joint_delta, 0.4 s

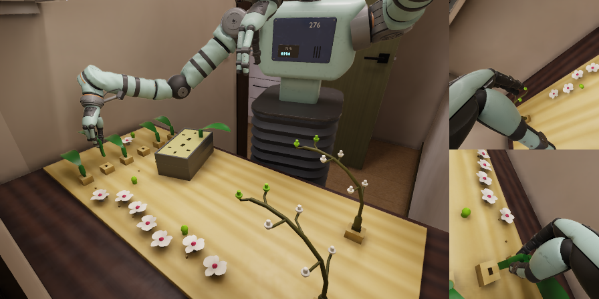R joints 29 37 34 67 80 -105 -18, 502 -526 118, 1 4 -100, 93 38 3, 2, tips 13 29 104, 13 49 105, 6 37 53. L joints 112 35 -78 99 108 -103 122, 466 -41 377, 0 0 -100, -100 0 0, 81, tips 13 10 103, 18 -89 104, 3 -89 105. Torso joints 321. Base. Camera 966 129 474, -79 -37 -49, -41 91 -3

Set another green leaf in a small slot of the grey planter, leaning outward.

R504507498509512483520498t501510497i502490496m500500500 B500500500
